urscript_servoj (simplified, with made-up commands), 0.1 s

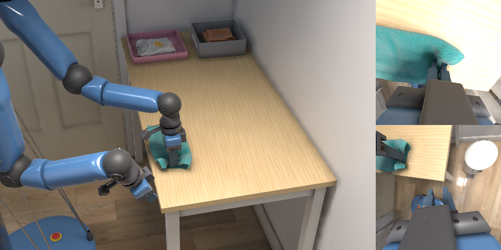R joints 26 -4 117 28 -99 -33, 448 -279 80, 37 33 -87, 31 -92 -23, 23. L joints -32 34 59 0 -91 32, 553 -78 21, 3 -1 -100, 0 -100 1, 11. Torso joints 667. Base. Camera 350 -1309 1093, 16 79 -60, 98 -21 0
right: servoj([0.4486, -0.0754, 2.0409, 0.4850, -1.7316, -0.5771])
right: rq_move(191)
left: servoj([-0.5562, 0.5850, 1.0262, -0.0007, -1.5811, 0.5588])
left: rq_move(225)
set_torso([0.667])
set_base([0.000, 0.000, 0.0000])

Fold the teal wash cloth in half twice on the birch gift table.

right: servoj([0.4487, -0.0759, 2.0431, 0.4850, -1.7326, -0.5767])
left: servoj([-0.5312, 0.5350, 1.1463, 0.0281, -1.6139, 0.5363])
left: rq_move(228)
set_base([0.000, 0.000, 0.0002])
